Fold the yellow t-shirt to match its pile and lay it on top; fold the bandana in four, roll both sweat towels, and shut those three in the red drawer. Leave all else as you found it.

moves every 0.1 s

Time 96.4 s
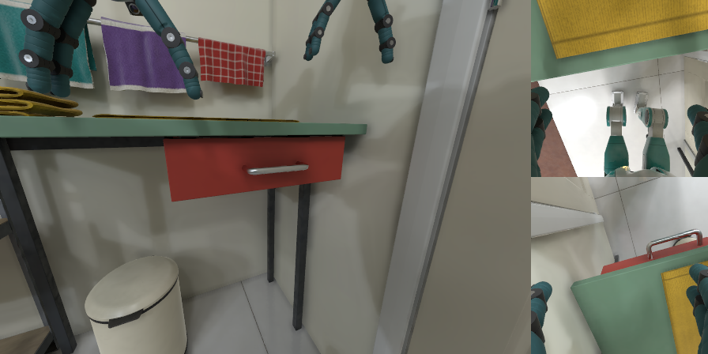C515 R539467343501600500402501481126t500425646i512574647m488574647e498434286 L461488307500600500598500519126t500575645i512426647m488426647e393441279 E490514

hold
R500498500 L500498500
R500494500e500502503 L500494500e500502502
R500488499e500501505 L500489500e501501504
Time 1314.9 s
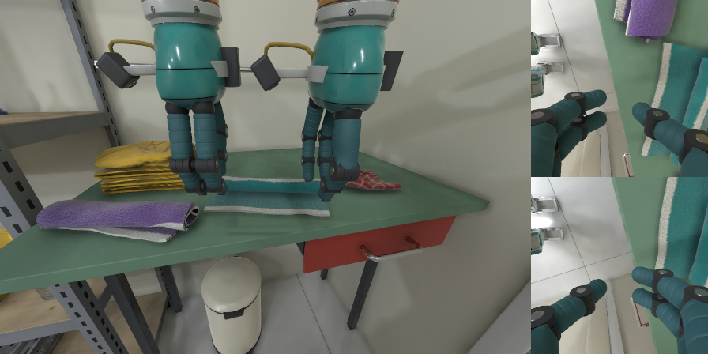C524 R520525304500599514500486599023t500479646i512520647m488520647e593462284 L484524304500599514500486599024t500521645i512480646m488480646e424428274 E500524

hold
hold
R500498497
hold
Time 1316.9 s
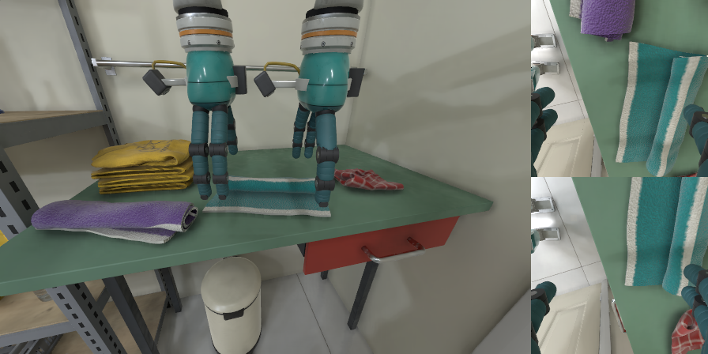C524 R520527318500599511500489599122t500429646i512568647m488569647e589464286 L484525319500599511500489599122t500571646i512431646m488431646e427435279 E500524

R499501512 L500502512t500499500
R499502511 L500501512499500500500
R500502511499500500500 L500502512
R500502512 L500503512
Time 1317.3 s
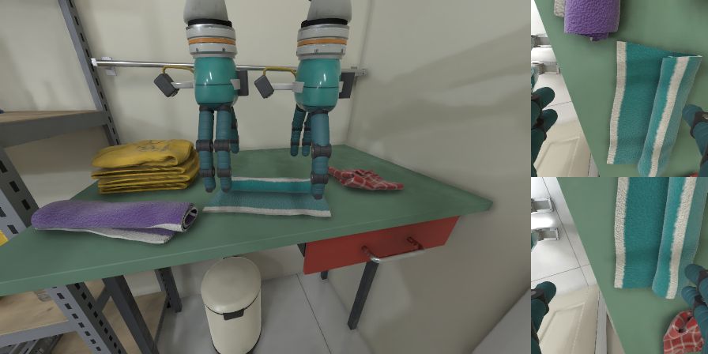C525 R520527323500600510500490600123t500429646i512569647m488569647e587465286 L484526324500600509500491600122t500570646i512431646m488431646e428438280 E500524

R500502512499500500500 L500502512499500500500
R500502511 L500502512
R500502511499500500500 L500503512
R500502512499500500500 L500503511499500500500
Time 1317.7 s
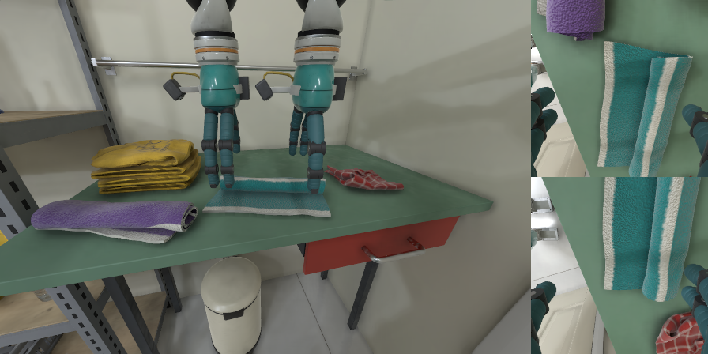C525 R520528328500600508500492600123t500429646i512569647m488569647e584466287 L484527329500600508500492600122t500570646i512431646m488431646e430442282 E500524

R500503512499500500500 L500502511
R500503511499500500500 L500503512499500500500
R500503511499500500500 L500504512499500500500e509506503
R499504511 L500505511
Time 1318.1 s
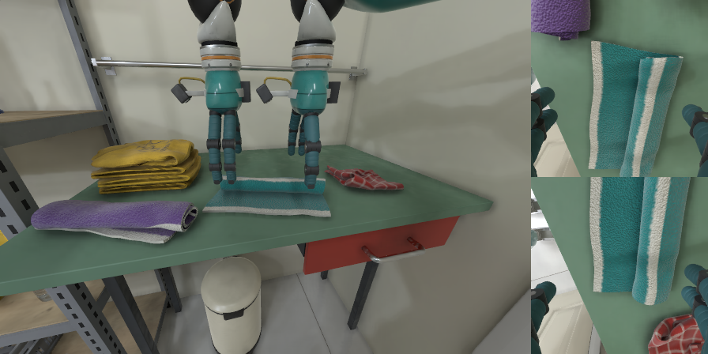C525 R520530333500600506500494600123t500429646i512569647m488569647e581468288 L484529334500600506500494600122t500570646i512431646m488431646e433445284 E500524

R500505511 L500505511
R500507511 L500506511
R500506511 L500506511
R500506510 L500506510
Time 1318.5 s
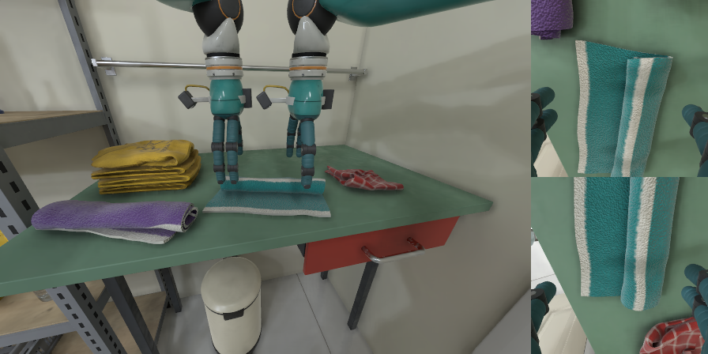C525 R520532338500600506500494600123t500429646i512569647m488569647e578469289 L484531339500600506500494600122t500570646i512431646m488431646e435449285 E500524

R500507509 L500507509
R500508509 L500508508
R500509508 L500509508
R500510506 L501511506
